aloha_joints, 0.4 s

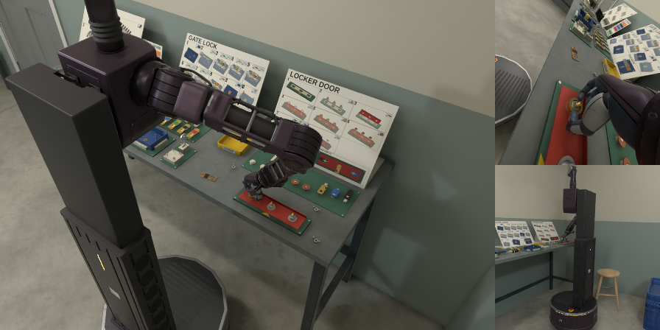R joints 54 66 -118 101 131 -7 -90, 294 -229 822, 0 0 -100, 34 94 0, 13, tips 14 21 91, 15 57 92, 5 36 54, -8 34 49, -18 34 44. Torso joints 807. Base. Camera -446 -742 1803, 59 43 -68, 59 -81 0
[0.937, 1.154, -2.053, 1.755, 2.279, -0.120, -1.566, 0.16, 0.014, 0.021, 0.091, 0.015, 0.057, 0.092, 0.005, 0.036, 0.054, -0.008, 0.034, 0.049, -0.018, 0.034, 0.044, 0.807, 0.000, 0.000, 0.000]

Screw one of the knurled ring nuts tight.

[0.756, 1.136, -2.034, 2.002, 2.680, 0.793, -1.263, 0.00, 0.015, 0.031, 0.086, 0.016, 0.047, 0.087, 0.005, 0.037, 0.053, -0.008, 0.035, 0.048, -0.018, 0.034, 0.043, 0.807, 0.000, 0.000, 0.000]
